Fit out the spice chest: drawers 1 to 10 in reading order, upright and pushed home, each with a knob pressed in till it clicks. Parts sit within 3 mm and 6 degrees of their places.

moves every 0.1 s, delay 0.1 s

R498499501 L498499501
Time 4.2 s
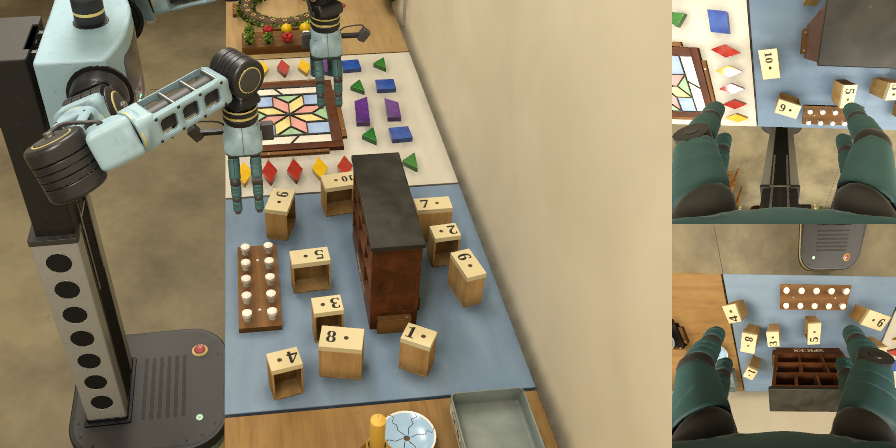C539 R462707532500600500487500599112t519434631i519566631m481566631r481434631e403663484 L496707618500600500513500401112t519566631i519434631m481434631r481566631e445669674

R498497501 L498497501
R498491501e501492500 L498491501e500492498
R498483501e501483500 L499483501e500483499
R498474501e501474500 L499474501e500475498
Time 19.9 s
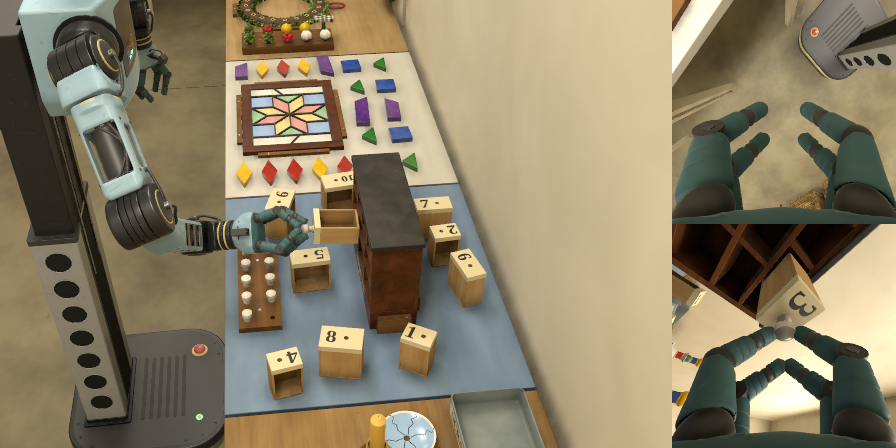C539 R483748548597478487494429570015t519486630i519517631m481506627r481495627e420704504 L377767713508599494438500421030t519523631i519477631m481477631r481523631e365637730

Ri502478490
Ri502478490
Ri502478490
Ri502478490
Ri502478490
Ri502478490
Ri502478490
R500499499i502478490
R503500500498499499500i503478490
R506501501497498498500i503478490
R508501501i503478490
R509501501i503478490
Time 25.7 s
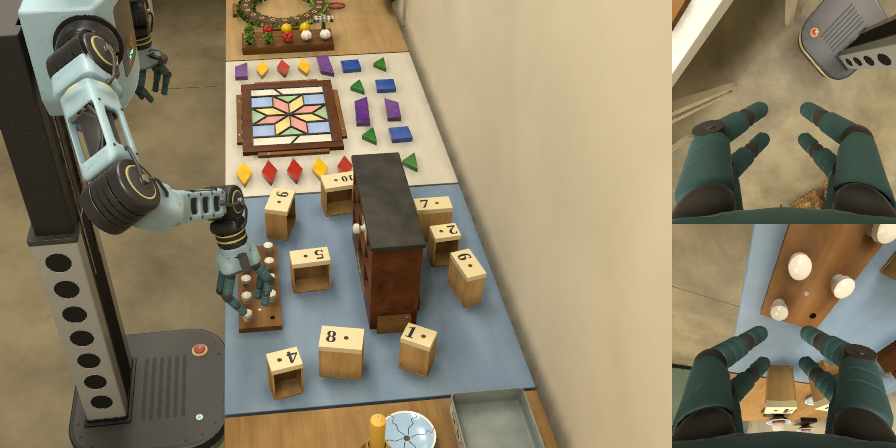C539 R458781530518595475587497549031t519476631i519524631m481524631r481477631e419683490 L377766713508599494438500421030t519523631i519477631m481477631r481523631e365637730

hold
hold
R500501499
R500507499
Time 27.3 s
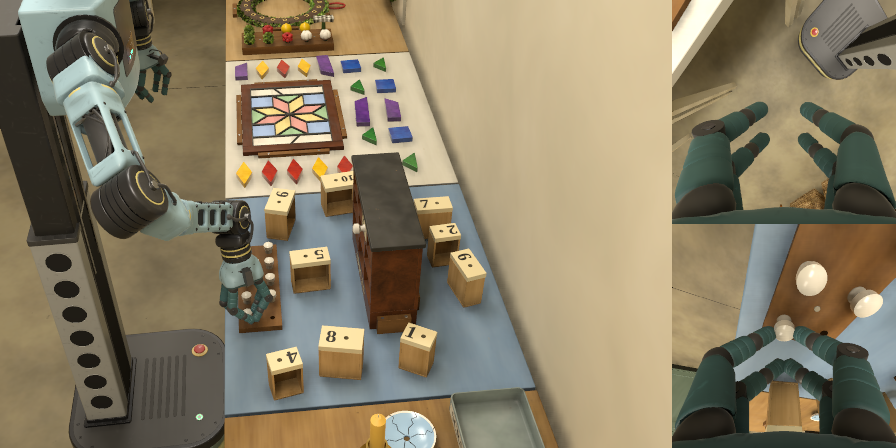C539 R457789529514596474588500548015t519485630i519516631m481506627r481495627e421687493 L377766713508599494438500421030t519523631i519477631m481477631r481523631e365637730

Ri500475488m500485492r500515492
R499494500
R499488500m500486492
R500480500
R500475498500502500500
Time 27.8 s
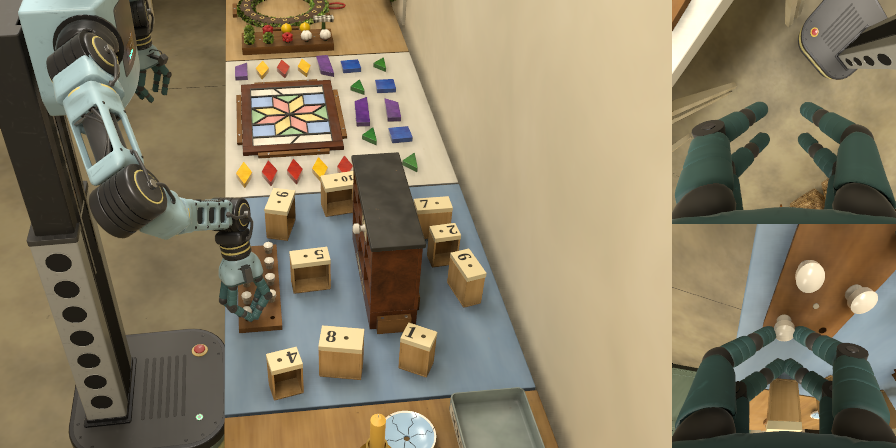C539 R457786530514596475588500548014t519485630i519516631m481506627r481495627e420686492 L377766713508599494438500421030t519523631i519477631m481477631r481523631e365637730

R502469492499512500500i500476489m500486493r500514493
R505465483499525500500
R511463470500537500500
R517463457500546500500
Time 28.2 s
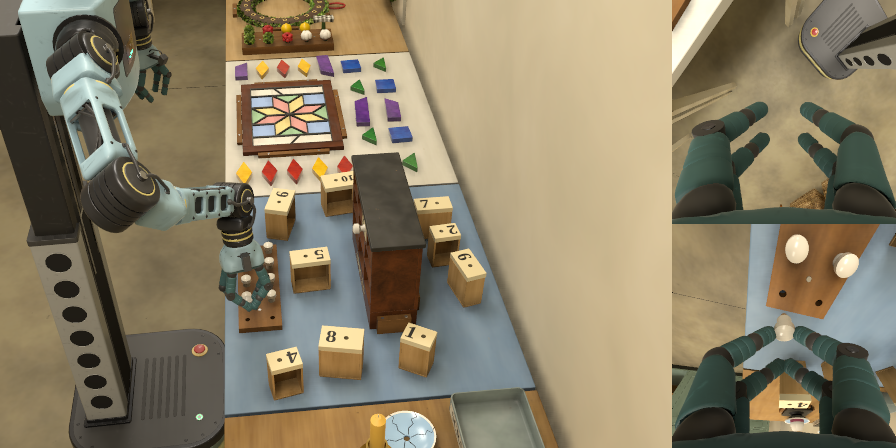C539 R459776526509596472595500532014t519485630i519516631m481506628r481495628e419681489 L377767713508599494438500421030t519523631i519477631m481477631r481523631e365637730

R521465446500551500500t500513495i500477490m500487493r500513493
R524468439500553500500
R524475437500553500500i500478490m500488494r500512494
R522482438499553500500i500479490m500489494r500511494
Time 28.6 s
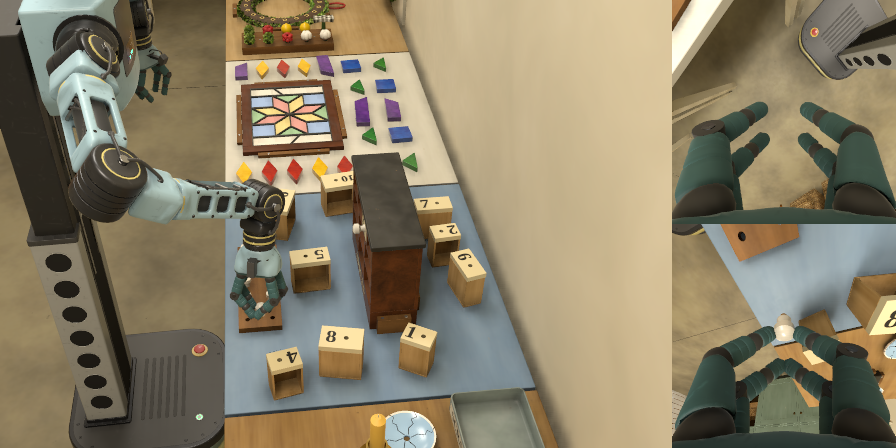C539 R466764507492596472596500472015t519485630i519516631m481506628r481495628e416673486 L377766713508599494438500421030t519523631i519477631m481477631r481523631e365637730

R518492446499549500500t500512495
R513501457499543499500t500512496i500480491
R508508473499532499500m500490495
R504511486499521499500e510507505
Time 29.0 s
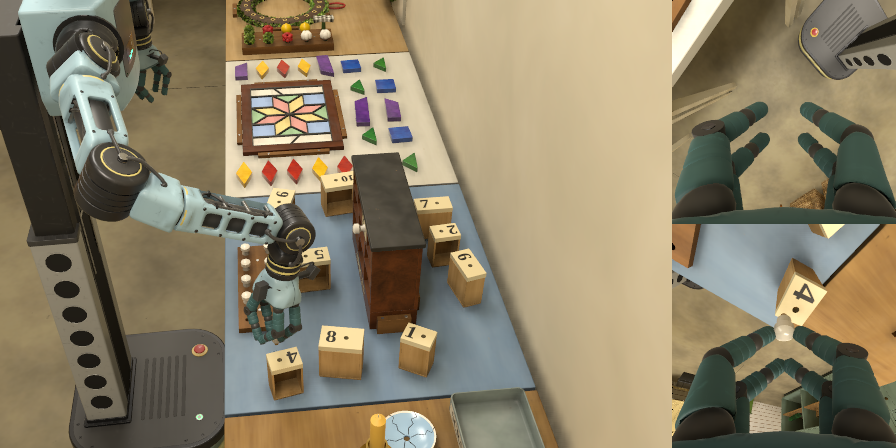C539 R472762490478596481565500424015t519485630i519516631m481506628r481495628e418672486 L377766713508599494438500421030t519523631i519477631m481477631r481523631e365637730

R500508495499511500500r500510495
Rt500511496i500482492m500491496r500509496
Ri500483493m500492496r500508496
R499500500t500510496m500493496r500507496
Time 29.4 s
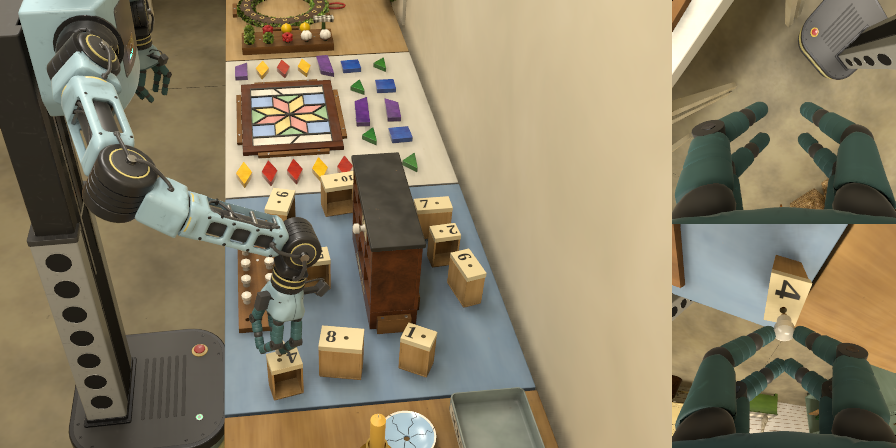C539 R472764488475595484554500416015t519485631i519516631m481506628r481494628e420674488 L377766713508599494438500421030t519523631i519477631m481477631r481523631e365637730

Rt500509497i500484494m500493497r500507497
Rm500494497r500506497
R499503500500500499500
R498506500501499498500
R498508500i500485494
R498508500
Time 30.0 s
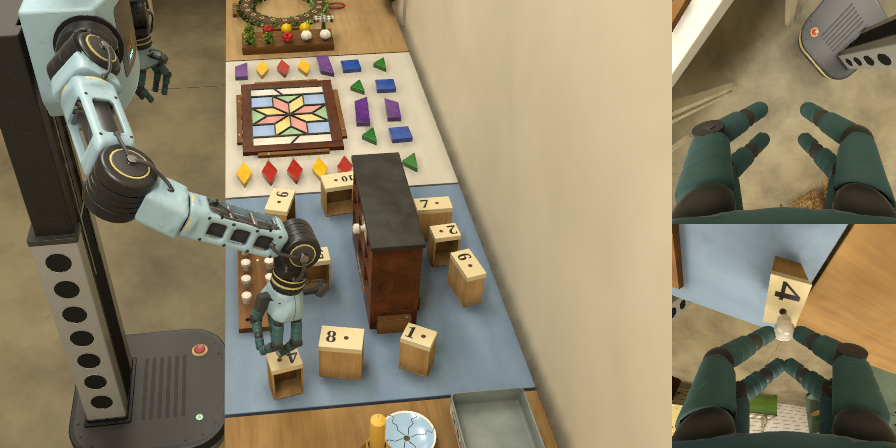C539 R472765488476596484554499416015t519485631i519516631m481506628r481494628e420674488 L377766713508599494438500421030t519523631i519477631m481477631r481523631e365637730

R498509500m500495497
R499509500
R499507500
hold
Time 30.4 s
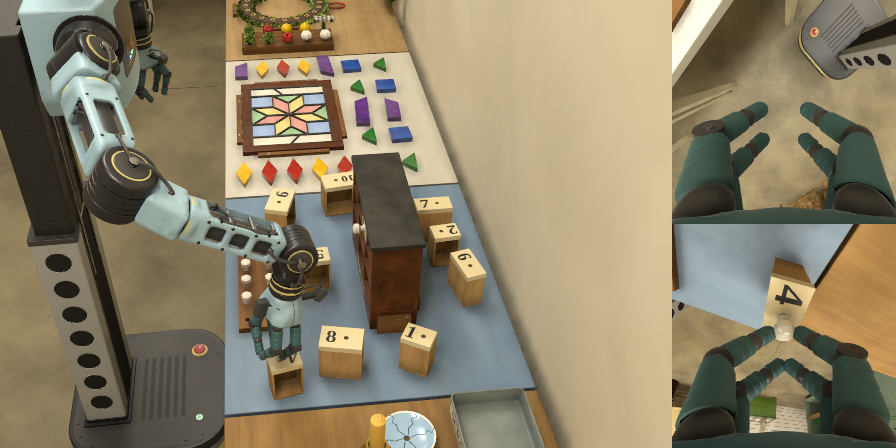C539 R472769487477596484555500416015t519485631i519516631m481507628r481494628e420676488 L377766713508599494438500421030t519523631i519477631m481477631r481523631e365637730

Ri500484493m500493497r500507497
hold
R499499500
hold
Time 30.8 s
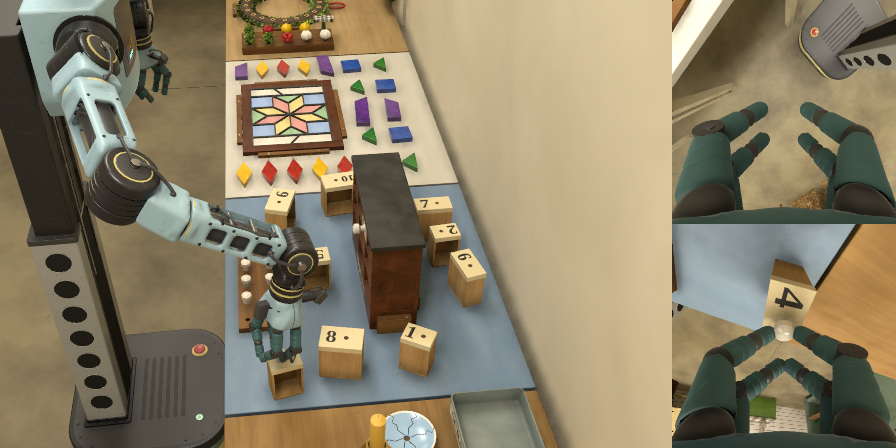C539 R472770487477596484555500416015t519485631i519516631m481507628r481495628e421676488 L377766713508599494438500421030t519523631i519477631m481477631r481523631e365637730

hold
R499499501
hold
hold
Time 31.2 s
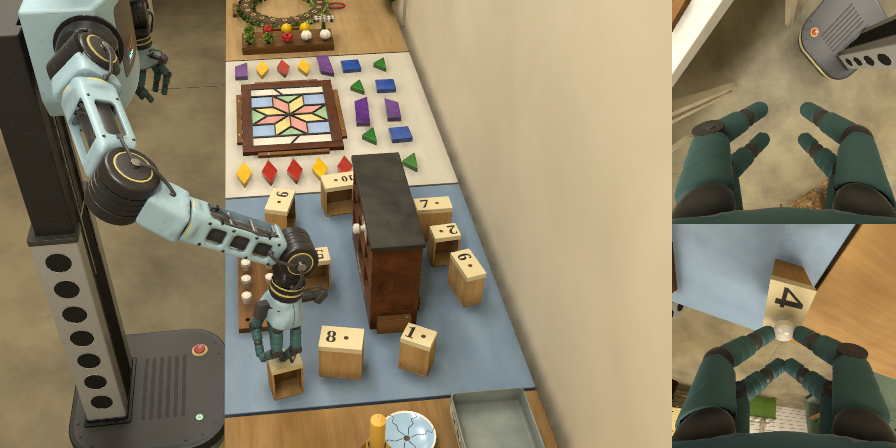C539 R472769488477596484555499416015t519485631i519516631m481507628r481495628e421676488 L377766713508599494438500421030t519523631i519477631m481477631r481523631e365637730

hold
R499503500500501500500
R499507500500501501500
R499509500
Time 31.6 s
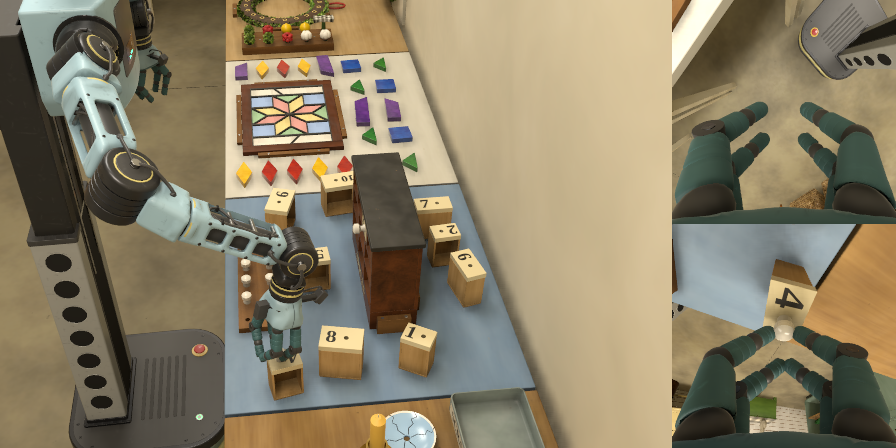C539 R472770488477596484554499416015t519485631i519516631m481507628r481495628e421676488 L377766713508599494438500421030t519523631i519477631m481477631r481523631e365637730

R499510500
R499511500t500511496i500483493m500491496r500508496
R499512500t500511496i500481492m500490495r500510495
R499510500t500513495i500480492m500488494r500511494
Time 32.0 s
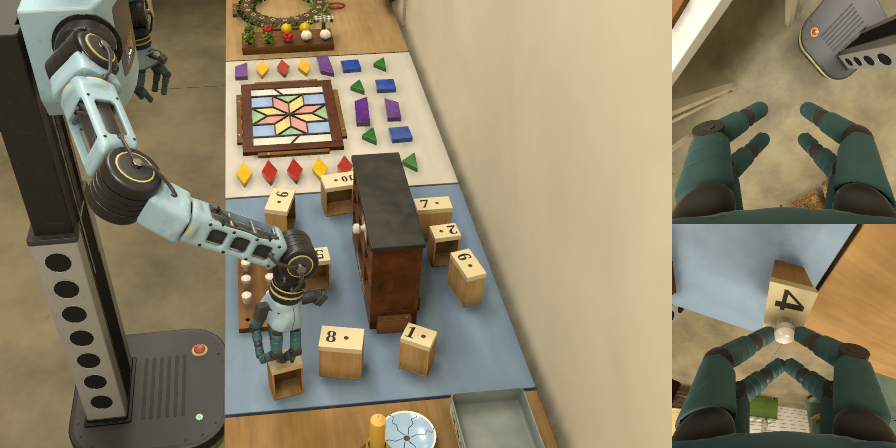C539 R472771488477596484554499416014t519485630i519516630m481506628r481495628e421677489 L377767714508599493438500421030t519523631i519477631m481477631r481523631e365637730

R499508499t500514494i500478491m500487493r500513493
R499502499t500514494i500476490m500486492r500514492
R499495499t500515494m500485492r500515492
R500485499i500474488m500484491r500516491
R500477500t500516493
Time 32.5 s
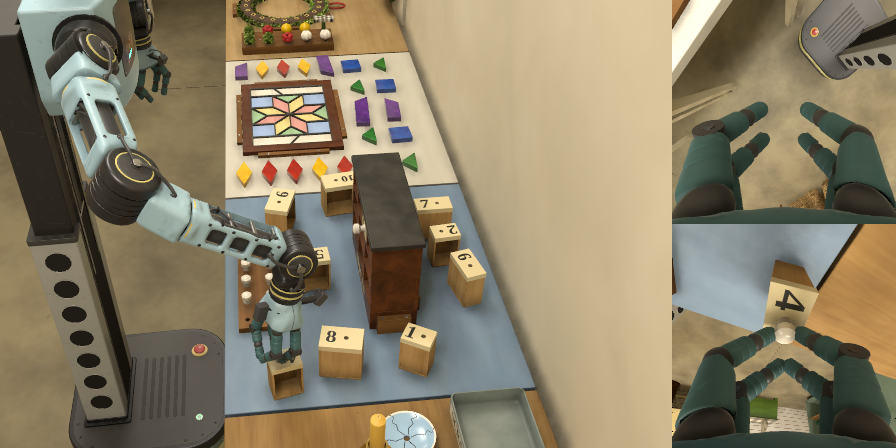C539 R472771488477596484554500416014t518486630i519516630m481506628r481495628e421677489 L377767714508599494438500421030t519523631i519477631m481477631r481523631e365637730

R499479501t500515494i500475489m500485492r500515492
Ri500476489m500486492r500514492
Rt500514494i500477490m500486493r500513493
Ri500478490m500487493r500512493
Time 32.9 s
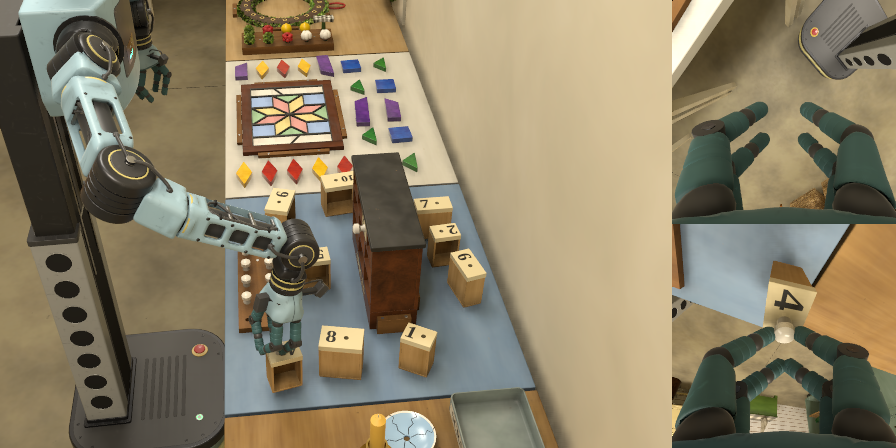C539 R472765488476596484554500416014t518485630i519516630m481506628r481495628e419674487 L377766713508599494438500421030t519523631i519477631m481477631r481523631e365637730

Rt500514495m500488494r500512494
Rt500513495i500479491r500511494
hold
Rm500489494
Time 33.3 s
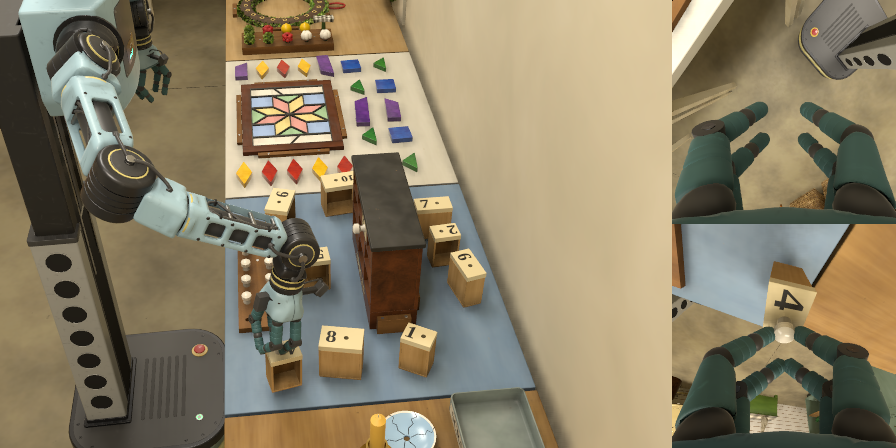C539 R472765488476596484554500416015t518485630i519516630m481506628r481495628e420674488 L377766713508599494438500421030t519523631i519477631m481477631r481523631e365637730

R498498500500500499500t500512495i500481492m500490495r500510495
R497493500498498496500
R494488502495495493500r500509495
R489483507488494488500
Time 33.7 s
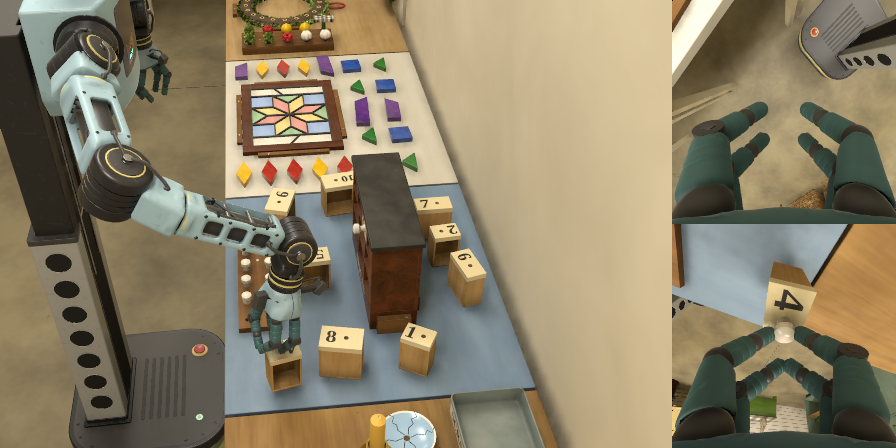C539 R472764488478596483555498417015t518485630i519516630m481506628r481495628e419673487 L377766713508599494438500421030t519523631i519477631m481477631r481523631e365637730

R483480514481494485500
R481479523474492482500
R484479530471489481500
R492479537470484480500
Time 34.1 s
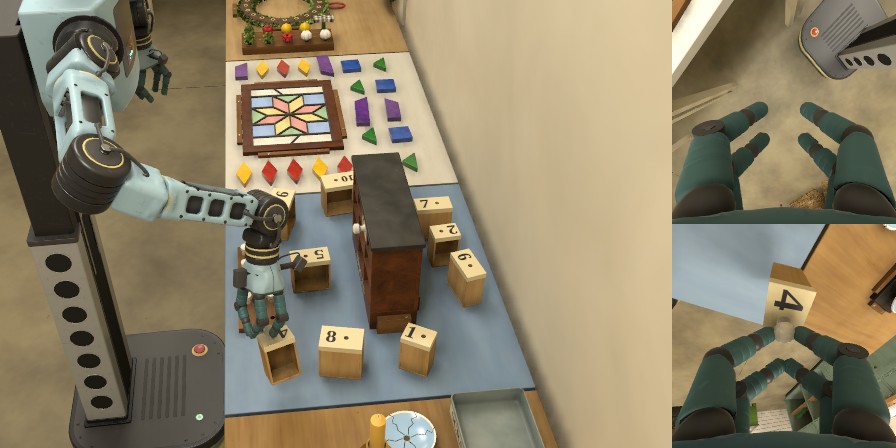C539 R467757492498591459559468426015t518485630i519516630m481506628r481495628e412667484 L377766713508599494438500421030t519523631i519477631m481477631r481523631e365637730

R498480541471479481500
R505482542474473480500
R510485541477469480500
R513489538481466480500
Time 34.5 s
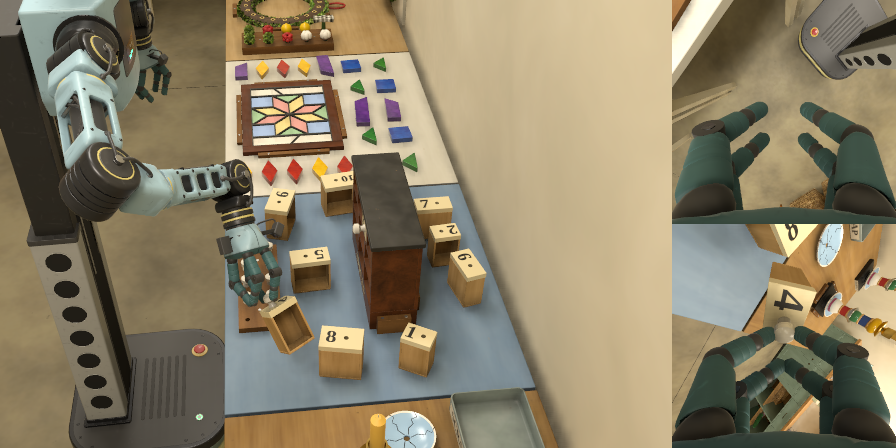C539 R467750505532570436563434459015t518485630i519516631m481506628r481495628e414672485 L377766713508599494438500421030t519523631i519477631m481477631r481523631e365637730

R515492536483466479500
R516497533486466478500e503517506
R518501531488467476500
R520504528490468473500
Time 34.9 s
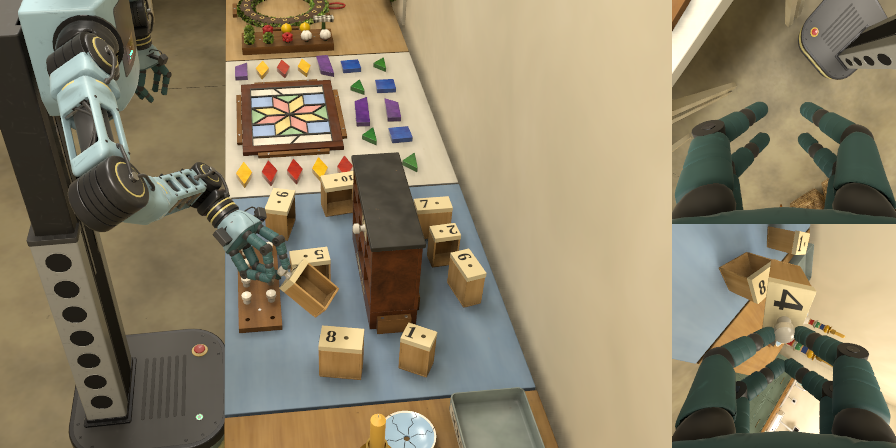C539 R474747518571545445552414497015t518485630i519516631m481506628r481495628e415679487 L377766713508599494438500421030t519523631i519477631m481477631r481523631e365637730

R520507525491470471500
R519510522491473471500
R516511519492478473500
R513509513493485479500
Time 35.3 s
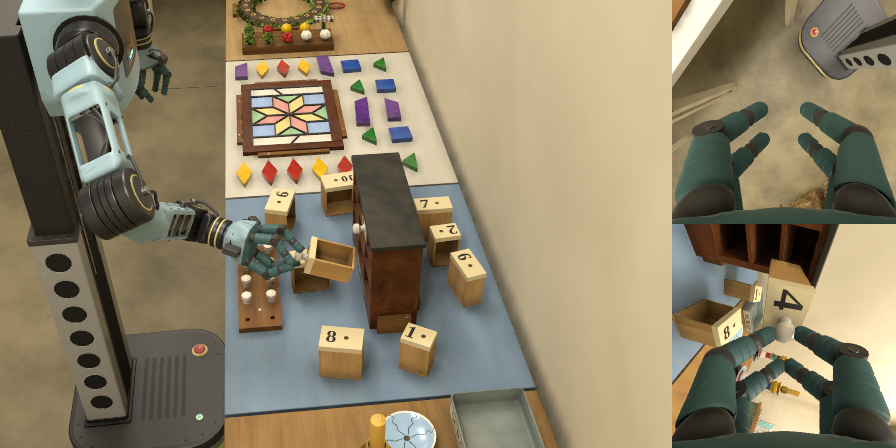C539 R482748527595511470517403519015t518485630i519516631m481506628r481495628e416686490 L377766713508599494438500421030t519523631i519477631m481477631r481523631e365637730

R509506508494492486500
R505503503496496493500
hold
hold
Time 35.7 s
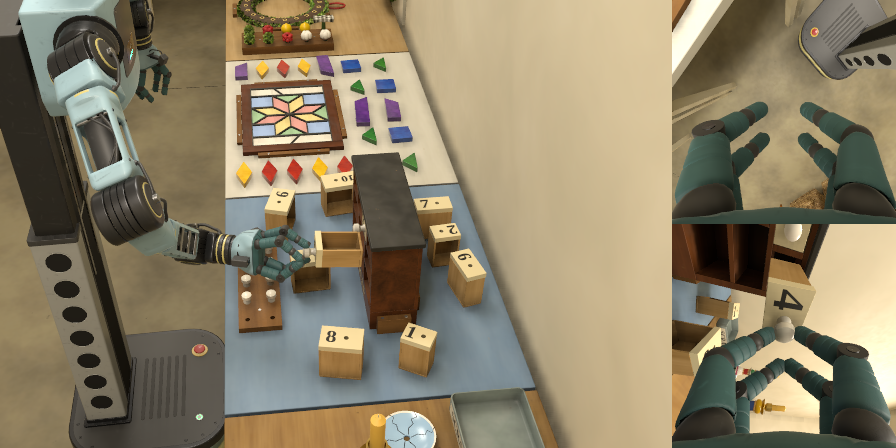C539 R485750530598494480499403526015t518485630i519516631m481506628r481495628e418693495 L377766713508599494438500421030t519523631i519477631m481477631r481523631e365637730

hold
hold
hold
R504500500502499500500
R509500501504499500500
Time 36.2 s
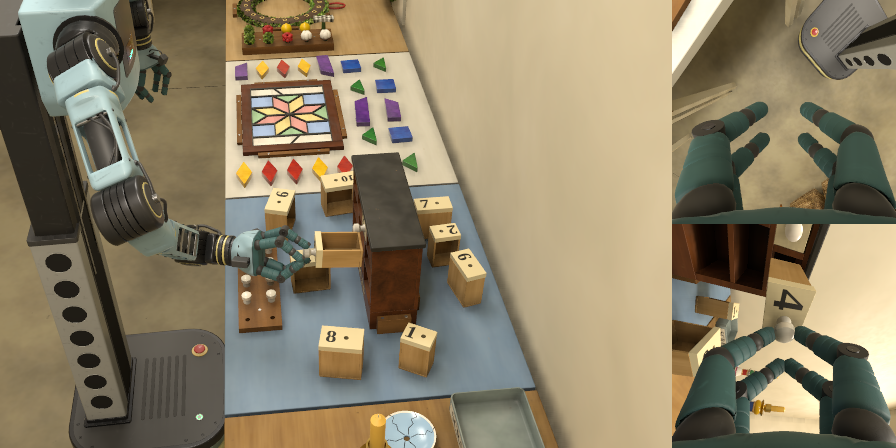C539 R485750530598494481499403526015t518485630i519516631m481506628r481495628e418693495 L377766713508599494438500421030t519523631i519477631m481477631r481523631e365637730

R511500501
R511500501
R510500501
R510501501
